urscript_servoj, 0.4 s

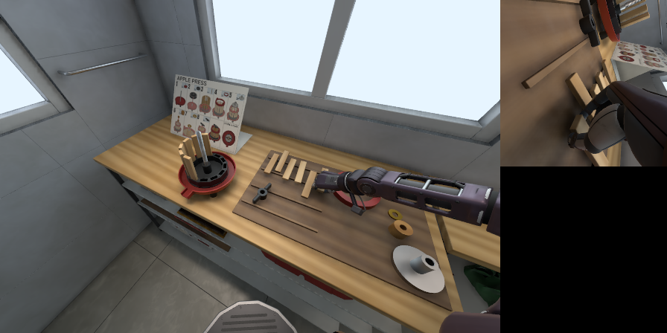R joints 98 71 -125 105 79 -19 -32, 504 -285 26, 39 -20 -90, 47 88 0, 13, tips 13 22 105, 13 57 106, 5 37 61, -8 34 55, -18 33 49. Torso joints 601. Base. Camera 132 -6 526, 71 -3 -70, -4 -100 0
servoj([1.7054, 1.2402, -2.1732, 1.8359, 1.3848, -0.3318, -0.5543])
rq_move(215)
set_thumb([0.013, 0.022, 0.105])
set_index([0.013, 0.057, 0.106])
set_middle([0.005, 0.037, 0.061])
set_ring([-0.008, 0.034, 0.055])
set_little([-0.018, 0.033, 0.049])
set_torso([0.601])
set_base([0.000, 0.000, 0.0000])

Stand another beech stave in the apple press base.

servoj([1.7839, 1.2678, -2.1314, 1.8559, 1.4856, -0.4404, -0.6171])
rq_move(255)
set_thumb([0.013, 0.025, 0.104])
set_index([0.013, 0.054, 0.105])
set_middle([0.005, 0.037, 0.059])
set_ring([-0.008, 0.034, 0.052])
set_little([-0.018, 0.033, 0.048])
